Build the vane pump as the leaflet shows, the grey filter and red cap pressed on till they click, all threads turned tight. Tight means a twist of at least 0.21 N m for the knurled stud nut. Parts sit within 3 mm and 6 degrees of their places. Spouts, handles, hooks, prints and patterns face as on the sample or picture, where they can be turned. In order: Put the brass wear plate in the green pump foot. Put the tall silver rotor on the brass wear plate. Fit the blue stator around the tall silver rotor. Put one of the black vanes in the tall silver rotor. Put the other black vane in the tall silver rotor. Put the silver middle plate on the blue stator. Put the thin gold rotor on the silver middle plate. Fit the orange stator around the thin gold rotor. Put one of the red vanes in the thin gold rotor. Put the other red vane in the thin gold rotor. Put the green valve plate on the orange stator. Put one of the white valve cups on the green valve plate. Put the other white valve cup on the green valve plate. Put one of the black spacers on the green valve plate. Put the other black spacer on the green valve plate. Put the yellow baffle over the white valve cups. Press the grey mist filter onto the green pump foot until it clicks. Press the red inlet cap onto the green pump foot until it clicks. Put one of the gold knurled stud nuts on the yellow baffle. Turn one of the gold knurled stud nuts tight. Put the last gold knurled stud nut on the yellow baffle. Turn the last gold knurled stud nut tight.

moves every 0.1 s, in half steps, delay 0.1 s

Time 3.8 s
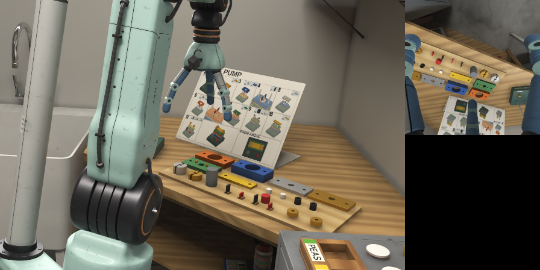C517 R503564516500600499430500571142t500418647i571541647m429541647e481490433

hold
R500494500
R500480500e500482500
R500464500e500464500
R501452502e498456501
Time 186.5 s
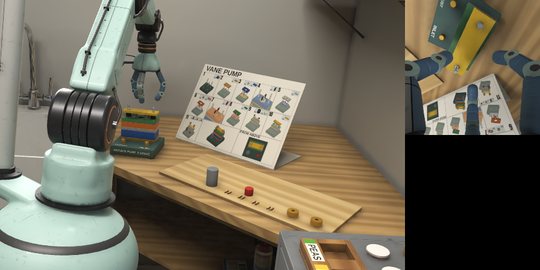C517 R459590637500600497521503598060t500462647i533519647m467519647e454505556

R565496410500524500500t500512497i485491495m515491495
R569506402500528500500t500502500i498499500m502499500
R569512402501528497500t500511497i487492496m513493496
R570518400499528498500t500499501i503502502m497502502
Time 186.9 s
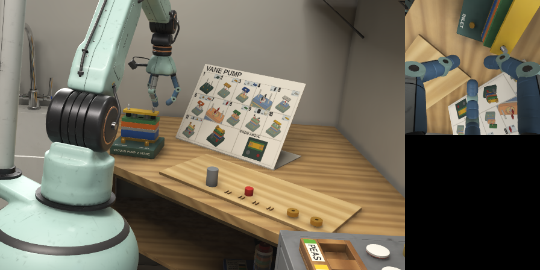C517 R473590618499600498539502592039t500471645i524514645m476514645e459493542

R569520402500526500500t500507498i491495497m509495497
R569522405500526500500t500496503i506503503m495503503
R567526406499526498500t500497502
R567530404499528498500t500495502
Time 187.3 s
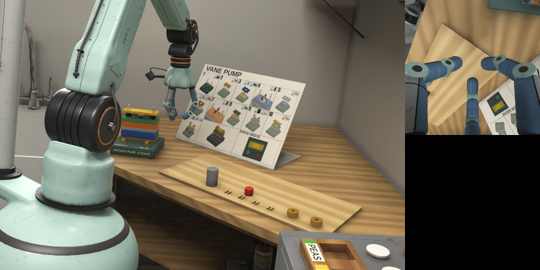C517 R489594597499600499557501582033t500474646i521512645m479512645e463486529

R567530404499526498500
R569534405501526497500i501501500
R567538406502526499500
R561542412500524500500m499500500
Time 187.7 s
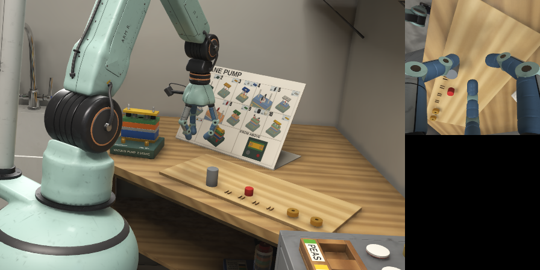C517 R504602576500600500572500569042t500471647i526515647m475515647e467483521

R555546424499522498500
R541544446499516498500
R522536468499508498500
R508520487499504498500
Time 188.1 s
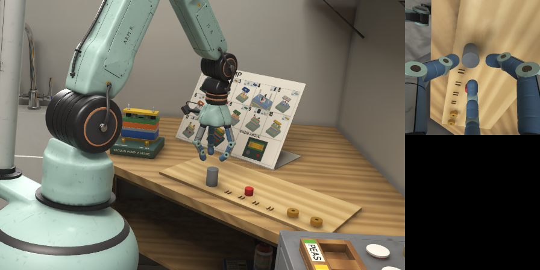C517 R515612562500600500581500558043t500470647i526515647m474515647e474485519

hold
R500500500
hold
R500502500
R499512503
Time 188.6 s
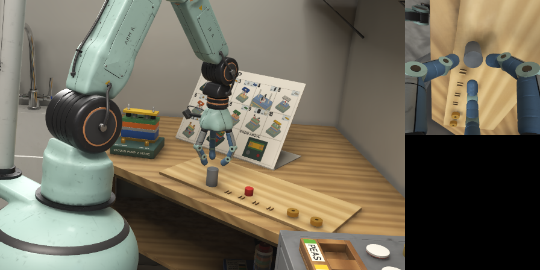C517 R515612561500600500582500557043t500470647i526515647m474515647e474485519

R499524503
R501528502
R500528500
R500526500
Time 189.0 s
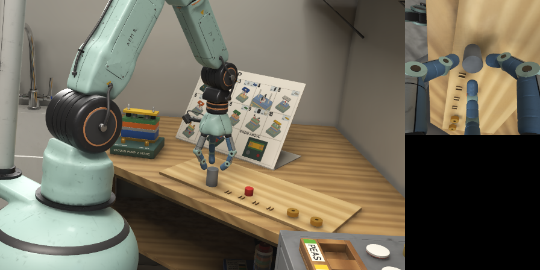C517 R515617561500600500582500557043t500470647i526515647m474515647e476487522

R500520500
R500512500
hold
hold
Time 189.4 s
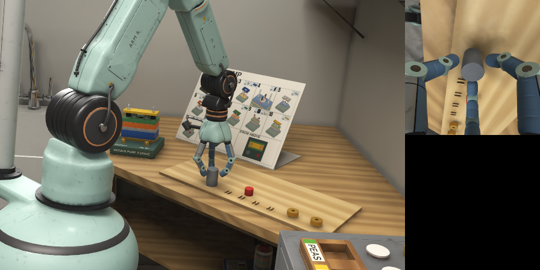C517 R515621561500600500582500557043t500470647i526515647m474515647e478488524

hold
Rt500505500i495497500m505497500
hold
Rt500505500
Rt500505500i495497500m505497500
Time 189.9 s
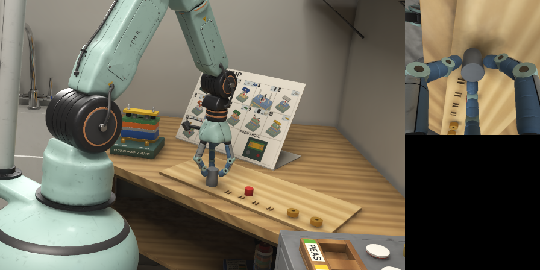C517 R515621561500600500582500557034t500475647i522513647m478512647e478488524

Rt500505500i495497500m505497500
Rt500503500m505497500
Rt500510496i488493494m512493494
Rt500519490i476486485m524487485
Rt500527484i468482476m532482476
Rt500526485
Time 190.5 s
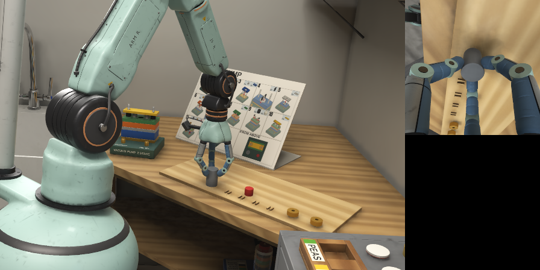C517 R515621561500600500582500557027t500478647i519511647m482510647e478488524

R498488501t500525486
R497468502
R483450514500496500500
R460440534500488500500
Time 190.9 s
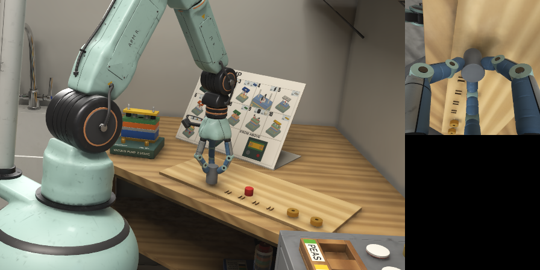C517 R515618562500600500582500557025t500480646i518511646m482510646e477487522

R439442556500484500500
R420450571498480501500
R412460577499478503500
R407468580501476502500
